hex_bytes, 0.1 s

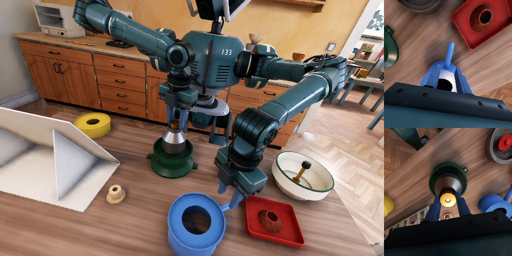R -16 298 484, 0 100 1, 87 0 -49, 35. L 137 366 268, -1 100 0, 50 0 -87, 34. Base. Camera 481, 7 54 84, 99 -13 0

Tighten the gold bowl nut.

8008008008097FBAA5FEE800800800800800800B0C800800800
